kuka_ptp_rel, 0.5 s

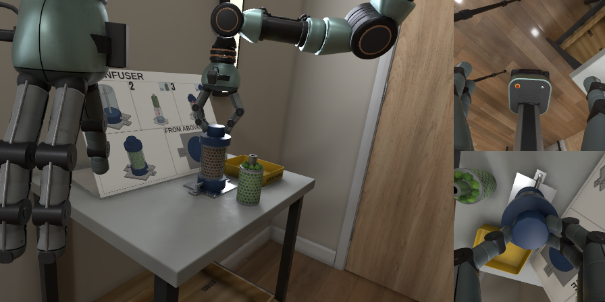R joints 9 30 83 30 -93 15, 459 -434 158, 0 0 -100, 95 -31 0, 34, tips 0 -26 145, 12 25 146, -12 25 146. L joints 57 -19 17 -11 -75 109, 622 30 188, 0 0 -100, 0 -100 0, 126, tips 0 75 145, 12 -74 147, -12 -74 147. Torso joints 925. Base. Camera 534 277 297, -14 -95 -27, -99 12 9

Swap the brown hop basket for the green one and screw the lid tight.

R: PTP_REL {A1 -0.15, A2 0.17, A3 0.50, A4 0.25, A5 -0.33, A6 -60.48}
R: GRIP(19.5)
L: PTP_REL {A1 -0.53, A2 0.04, A3 1.00, A4 -0.07, A5 -0.46, A6 -0.20}
